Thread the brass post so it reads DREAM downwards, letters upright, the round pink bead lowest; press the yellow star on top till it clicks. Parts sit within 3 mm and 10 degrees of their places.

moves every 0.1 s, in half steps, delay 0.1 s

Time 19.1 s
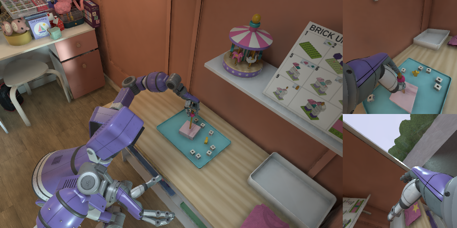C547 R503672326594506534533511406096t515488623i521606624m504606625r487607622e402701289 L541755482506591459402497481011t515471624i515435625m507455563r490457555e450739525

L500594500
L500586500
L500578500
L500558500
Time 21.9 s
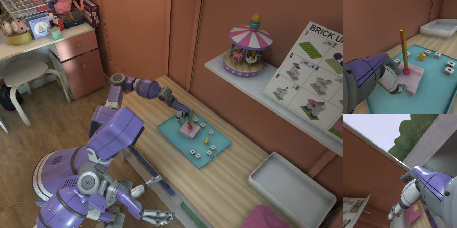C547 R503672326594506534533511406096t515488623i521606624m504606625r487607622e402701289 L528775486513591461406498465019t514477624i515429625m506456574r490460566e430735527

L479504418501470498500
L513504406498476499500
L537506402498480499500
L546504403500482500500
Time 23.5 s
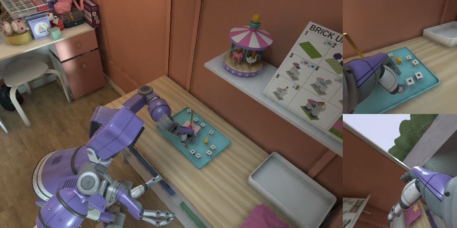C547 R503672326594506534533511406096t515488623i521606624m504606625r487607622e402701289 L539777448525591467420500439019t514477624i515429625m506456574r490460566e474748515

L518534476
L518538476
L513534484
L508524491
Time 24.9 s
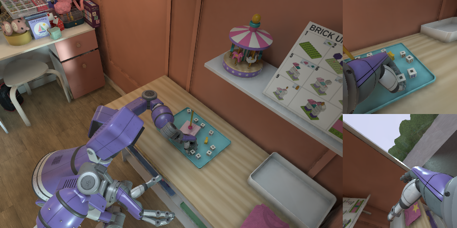C547 R503672326594506534533511406096t515488623i521606624m504606625r487607622e402701289 L543786443525591467420500440011t515472624i515435626m506456574r490460566e479753511

Lt500494499i501507498m500500499r500500499
Lt501486496i502515495m500500497r500500497
Lt502480493i503520493
Lm500500497r500500497
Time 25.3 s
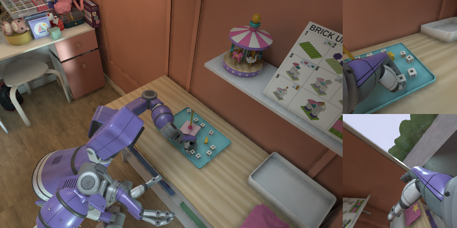C547 R503672326594506534533511406096t515488623i521606624m504606625r487607622e402701289 L543786443525591467420500440009t515471624i515437625m506456572r490460564e479752511

L499490502500498500500t502480494i504520493m500500497r500500497
L500472504m500500497
L503448509i503520493m500500497r500500497
L505428518501498498500
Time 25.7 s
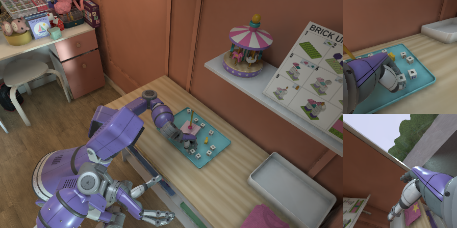C547 R503672326594506534533511406096t515488623i521606624m504606625r487607622e402701289 L543782443525591467421500439009t515471624i517437625m506456568r490460561e479751511

L506414528500496500500m500500497r500499497e496462507
L508410536500494500500
L509408541500494500500m500500497r500499498
L507410548500492500500
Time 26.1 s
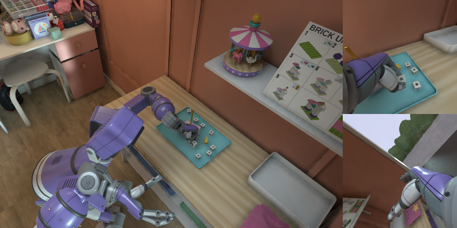C547 R503672326594506534533511406096t515488623i521606624m504606625r487607622e402701289 L545765450527591468423500436009t515471624i515438625m507456565r490459557e478744512

L503412554500488500500
L499418561500486500500m500499499r500499499
L494428568500484500500
L489434576500478500500
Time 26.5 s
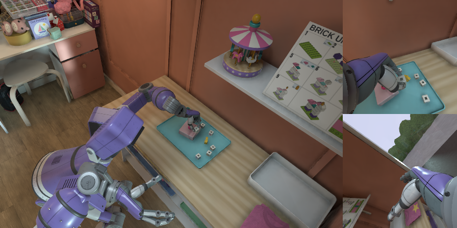C547 R503672326594506534533511406096t515488623i521606624m504606625r487607622e402701289 L545747461529591470428500430009t515471624i515438625m507455563r490458556e475738514

L484446577500476500500
L482456576500476500500e473482516
L486474567500480500500
L489494547500486500500
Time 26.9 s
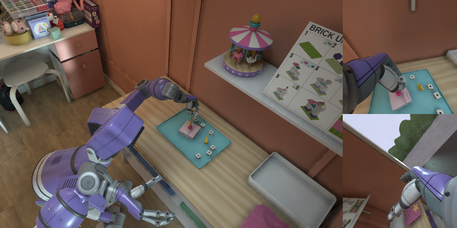C547 R503672326594506534533511406096t515488623i521606624m504606625r487607622e402701289 L542736477534591475441500419009t515471624i515438625m507455563r490457556e470735517

L493504529503490499500
hold
L501502503
hold
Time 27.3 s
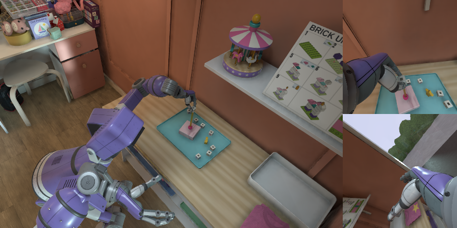C547 R503672326594506534533511406096t515488623i521606624m504606625r487607622e402701289 L541736483535591478445500416009t515471624i515438625m507455563r490457556e468736518

L500500500
L500500500497500498500
L502500501492500495500
L502504501490500494500
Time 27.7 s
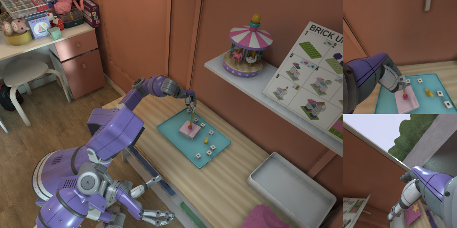C547 R503672326594506534533511406096t515488623i521606624m504606625r487607622e402701289 L541736483537590475446499416009t515471624i515438625m507455563r490457556e467736519

L500510500
L500516500t503480493i503519493
L500520500
L500518500
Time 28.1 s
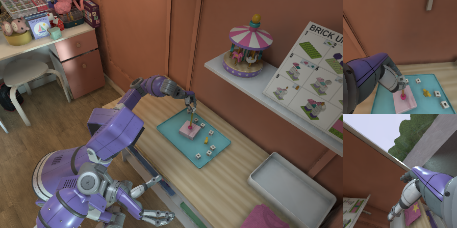C547 R503672326594506534533511406096t515488623i521606624m504606625r487607622e402701289 L541739483538589473445498416009t515471624i515438625m507455563r490457556e464737520

hold
hold
hold
L500518500
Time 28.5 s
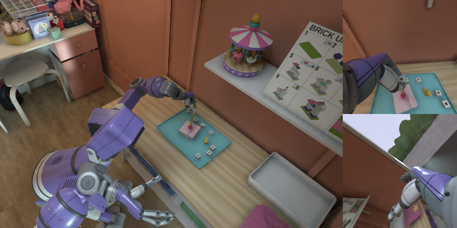C547 R503672326594506534533511406096t515488623i521606624m504606625r487607622e402701289 L541740483538589473445498416009t515471624i515438625m507455563r490457556e464737520

L500538500
L500558500
L502570501
L502578501
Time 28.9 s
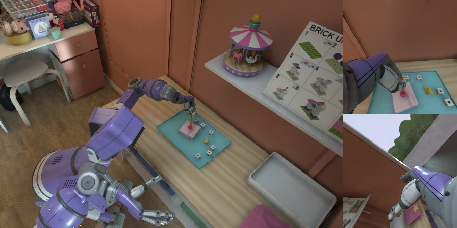C547 R503672326594506534533511406096t515488623i521606624m504606625r487607622e402701289 L541751483538589473445498416009t515471624i515438625m507455563r490457556e459739522

L499582502
L500576500
L502566501
L502546501
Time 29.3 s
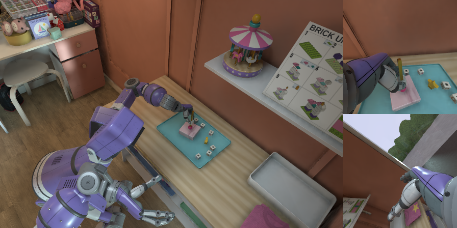C547 R503672326594506534533511406096t515488623i521606624m504606625r487607622e402701289 L541766483538589473445498416010t515471624i515438625m507455563r490457556e454741524

L500530500
L500516500
hold
hold
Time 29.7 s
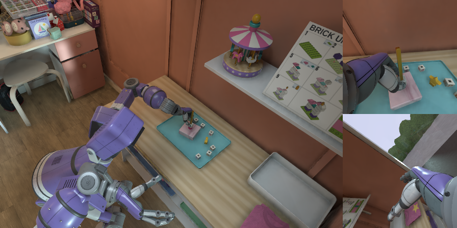C547 R503672326594506534533511406096t515488623i521606624m504606625r487607622e402701289 L541770483538588473445498416010t515471624i515438625m507455563r490457556e453742524

Lt502485496i502514496
Lt501495499i501505499
Lt500501500i500499500
Lt500501500i500499500
Lt500501500i500498500
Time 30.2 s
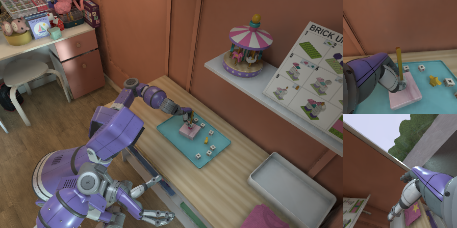C547 R503672326594506534533511406096t515488623i521606624m504606625r487607622e402701289 L541770483538589473445498416013t516473624i515436626m507455563r490457556e453742524

Lt500502500i500498500
Lt500505500i500494500m500500502r500501502
Lt500508500i500491500m500499504r500501505
Lt500505500m500502507r500501505
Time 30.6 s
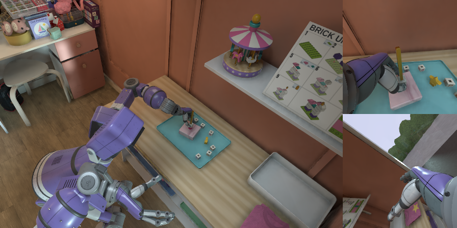C547 R503672326594506534533511406096t515488623i521606624m504606625r487607622e402701289 L541770483538589473445498416021t515478624i515430626m507455565r490458558e454742524

Lm500502508r500501506
Lr500501505
Lm500500503r500501504
Lm500500502
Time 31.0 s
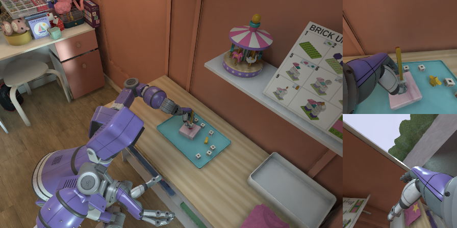C547 R503672326594506534533511406096t515488623i521606624m504606625r487607622e402701289 L541770483538589473445498416024t515480624i515426626m507457573r490460565e454742524

Lr500500501
L498500503
L486494515500498500500
L472490529500492500500
L467492548500482500500
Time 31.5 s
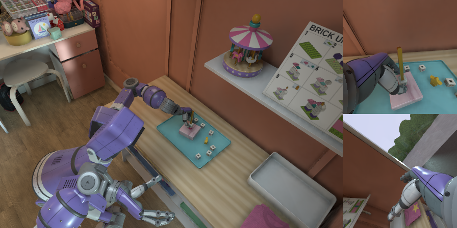C547 R503672326594506534533511406096t515488623i521606624m504606625r487607622e402701289 L539770485538589474446498416024t515480624i515426626m507457574r490460566e450740525

L472500563502472501500
L485508564502466504500
L494512565502462504500
L499514561502462504500
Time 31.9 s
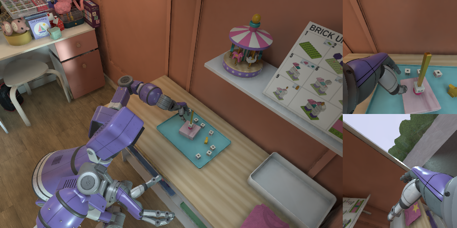C547 R503672326594506534533511406096t515488623i521606624m504606625r487607622e402701289 L535770497542589483465498406024t515480624i515426626m507457574r490460566e445739526

L498516558502462504500
L501516558503462502500
L501516558502462501500
L500516555501464503500
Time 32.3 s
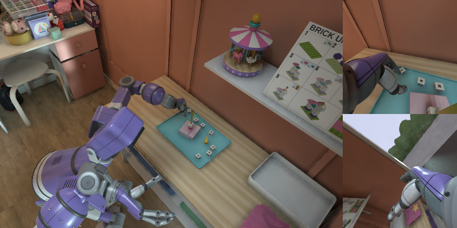C547 R503672326594506534533511406096t515488623i521606624m504606625r487607622e402701289 L535773510543590495491499400024t515480624i515426626m507457574r490460566e448740525

L501514550502468504500
L503512540503474502500
L500508529502482501500
L500504514500490500500
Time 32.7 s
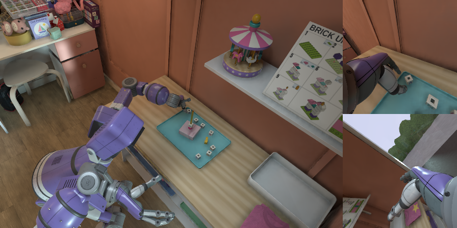C547 R503672326594506534533511406096t515488623i521606624m504606625r487607622e402701289 L535776520541591505513500401024t515480624i515426626m507457574r490460566e451742525

hold
L500500500
hold
L502502501
L511512502
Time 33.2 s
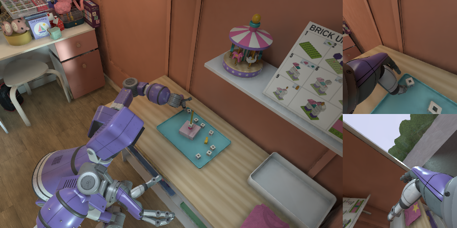C547 R503672326594506534533511406096t515488623i521606624m504606625r487607622e402701289 L535776521541591506515500401024t515480624i515426626m507457574r490460566e451742525

L521522504
L528532504502500501500
L528538504e526510493
L522536502e518504495
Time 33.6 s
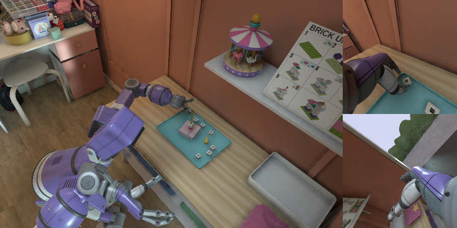C547 R503672326594506534533511406096t515488623i521606624m504606625r487607622e402701289 L539781522541591507515500401024t515480624i515426626m507457574r490460566e455744523

L513524501
L504512500
hold
hold
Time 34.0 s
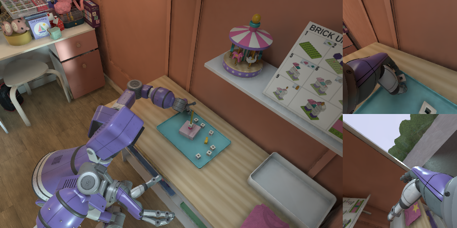C547 R503672326594506534533511406096t515488623i521606624m504606625r487607622e402701289 L542786522541591507515501401024t515480624i515426626m507457574r490460566e457744523

hold
Lt500495500i500505500
hold
Li500505500
Lt500496500i500506500
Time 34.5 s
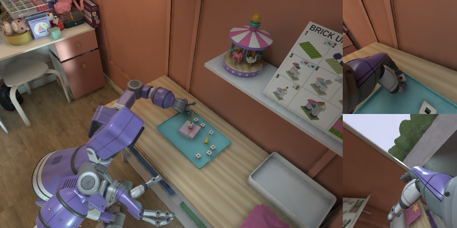C547 R503672326594506534533511406096t515488623i521606624m504606625r487607622e402701289 L542786522541591507515501401017t515476624i515431626m507457574r490460566e457744523

hold
Lt500496500i500506500
Lt499496500i500506500
Lt499499500i500504500
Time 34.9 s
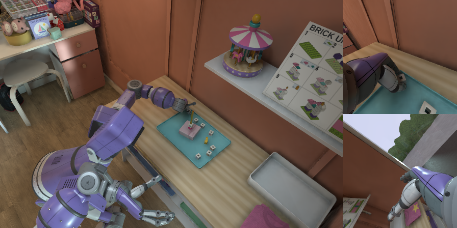C547 R503672326594506534533511406096t515488623i521606624m504606625r487607622e402701289 L542786522541591507515501401011t515473625i515436626m507457574r490460566e457744523

Lt500493498i501508497m500500499
Lt501485496i502514495m500500497r500500497
Lt502479493i503519492
Li503518493m500500497r500500497
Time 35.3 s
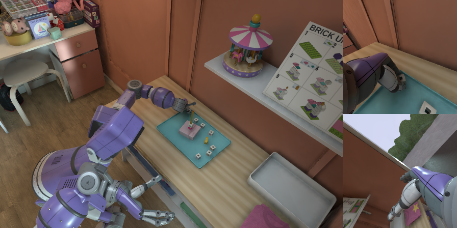C547 R503672326594506534533511406096t515488623i521606624m504606625r487607622e402701289 L542786522541591507515501401009t515472624i515438625m507457572r490460563e457744523

L498490499t502479493i503519493m500500497r500500497
L498472496500502500500t502480494m500500497
L494450487500508500500m500500497r500500497
L490432475500516500500
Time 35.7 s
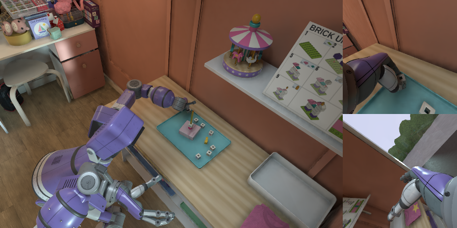C547 R503672326594506534533511406096t515488623i521606624m504606625r487607622e402701289 L541780521541591506513501401009t515471624i515438625m507456568r490460560e456743523

L485420464500524500500m500500497r500499497
L481418452500530500500
L478418445500532500500m500500497r500499498
L478420445499534502500
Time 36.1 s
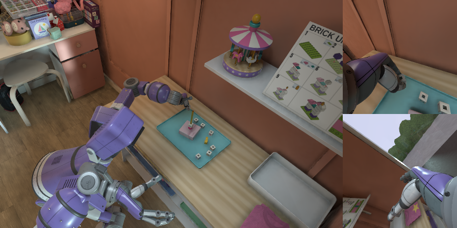C547 R503672326594506534533511406096t515488623i521606624m504606625r487607622e402701289 L537764512542591498493501400009t515471624i515438625m507456565r490459557e453740524

L481420445499536502500
L486420441500536500500m500499498r500499499
L495422437498536499500
L506428435498534499500
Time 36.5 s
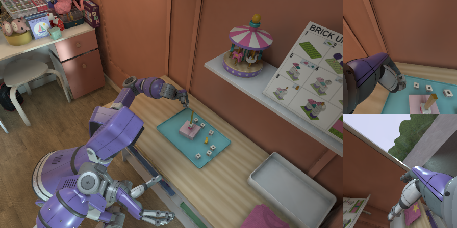C547 R503672326594506534533511406096t515488623i521606624m504606625r487607622e402701289 L534747499540591487468501405009t515471624i515438625m507455563r490458556e455738524

L519436434500532500500e554486482
L531448434500530500500e561484475
L532466447500524500500e550488478
L525492461500516500500
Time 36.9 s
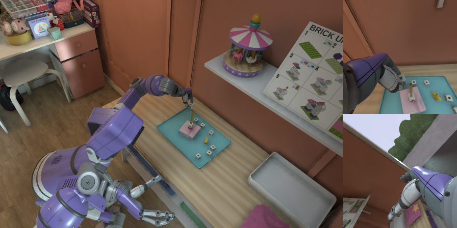C547 R503672326594506534533511406096t515488623i521606624m504606625r487607622e402701289 L539736486536591480449501414009t515471624i515438625m507455562r490457556e467736519

L515504476500510500500
hold
hold
hold
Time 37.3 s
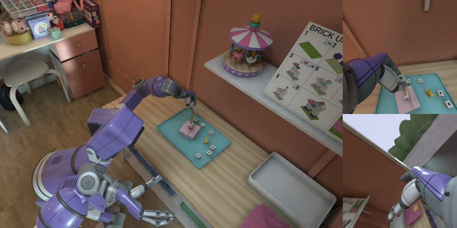C547 R503672326594506534533511406096t515488623i521606624m504606625r487607622e402701289 L541736483535591478445501416009t515471624i515438625m507455562r490457556e469736518

L502506501497498501500
L504512500497496501500
L503516502
L500514500
L500516500
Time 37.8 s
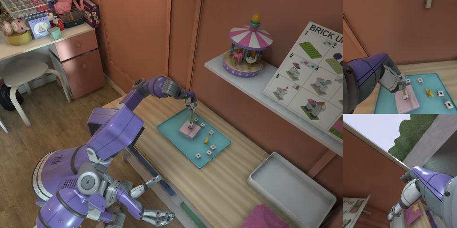C547 R503672326594506534533511406096t515488623i521606624m504606625r487607622e402701289 L541739483535591478447500415009t515471624i515438625m507455562r490457556e468737518

L500520500
L500514500
hold
hold
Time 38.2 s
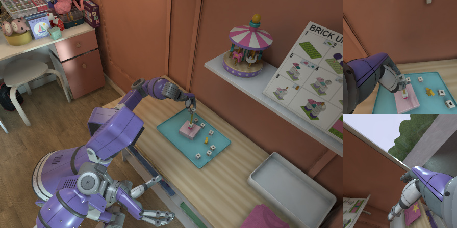C547 R503672326594506534533511406096t515488623i521606624m504606625r487607622e402701289 L541742483535591478447500415010t515471624i515438625m507455562r490457556e467738519

L500520500
L500542500
L499564502
L502576501
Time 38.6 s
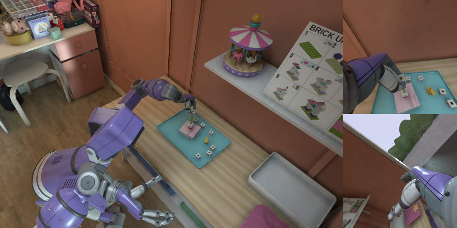C547 R503672326594506534533511406096t515488623i521606624m504606625r487607622e402701289 L541747483535591478447500415010t515471624i515438625m507455562r490457556e464739521

L500580500
L500570500
L500554500t503480493r500499500
L500536500
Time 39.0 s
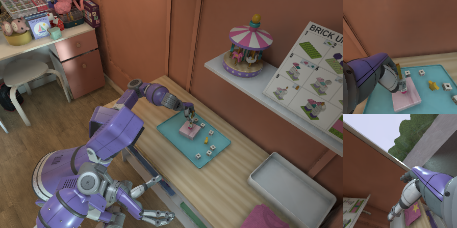C547 R503672326594506534533511406096t515488623i521606624m504606625r487607622e402701289 L541763483535591478447500415010t515471624i515438625m507455562r490457556e459742522

L500518500
hold
hold
hold
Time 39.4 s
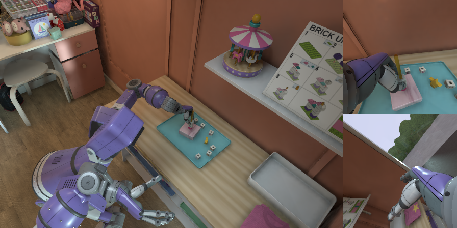C547 R503672326594506534533511406096t515488623i521606624m504606625r487607622e402701289 L541766483535591478447500415010t516471624i515438625m507455562r490456556e458742523

Lt501490497i501510497
L502500501t499500500i500501500
Lt500501500i500499500
Lt500501500i500498500
Lt501501500i500498500
Lt501502500i500497500
Lt500505500i500494500m500501504r500502504
